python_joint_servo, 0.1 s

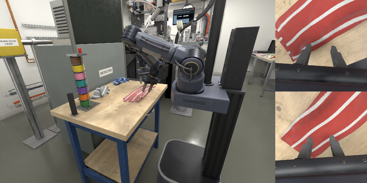R joints 30 72 62 99 -83 79 -76, 471 -112 897, -2 1 -100, 65 76 -1, 40. L joints 3 65 39 124 -106 64 78, 384 33 876, 35 6 -93, -56 -79 -26, 47. Torso joints 587. Base. Camera 20 907 1247, 42 -83 -37, -90 -44 -3
right.servo_j([0.521, 1.250, 1.082, 1.726, -1.441, 1.371, -1.323])
right.gripper.move(0.040)
left.servo_j([0.048, 1.126, 0.682, 2.160, -1.853, 1.120, 1.364])
left.gripper.move(0.047)
torso.move(0.587)
base.move(0.000, 0.000, 0.000)

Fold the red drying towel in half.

right.servo_j([0.471, 1.290, 1.076, 1.635, -1.405, 1.400, -1.490])
right.gripper.move(0.044)
left.servo_j([0.037, 1.154, 0.702, 2.110, -1.815, 1.123, 1.448])
